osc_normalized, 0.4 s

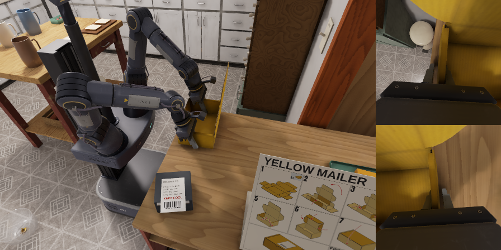R 499 -142 20, 35 1 -94, 4 -100 1, 19. L 489 85 20, 35 2 -94, 4 -100 -1, 21. Base. Camera 668 -711 710, -23 68 -70, 96 28 -5

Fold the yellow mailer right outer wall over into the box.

[-0.012, 0.012, 0.380, -0.044, 0.247, -0.010, 0.50, -0.012, -0.012, 0.380, 0.021, 0.255, 0.015, 0.50, 0.000, 0.000, 0.000]
